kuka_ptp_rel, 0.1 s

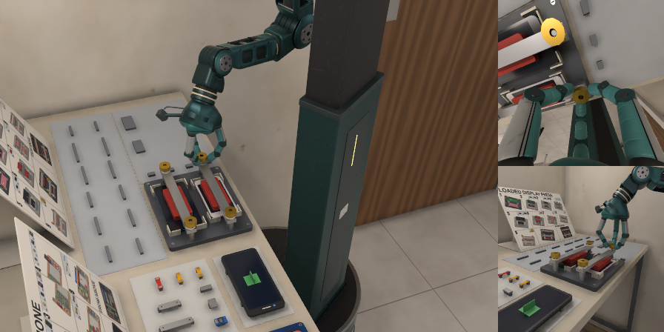R joints -78 -17 115 14 -60 158, 112 262 70, 0 0 -100, 12 -99 0, 27, tips 0 -22 152, 19 11 152, -19 11 152. Torso joints 825. Base. Camera -661 1200 1030, 43 -64 -63, -82 -58 3

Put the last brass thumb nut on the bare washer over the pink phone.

GRIP(41.1)
SET_thumb({thumb_x 0.0, thumb_y -1.8, thumb_z 0.0})
SET_index({index_x 2.4, index_y 1.2, index_z 0.0})
SET_middle({middle_x -3.6, middle_y 2.4, middle_z 0.1})
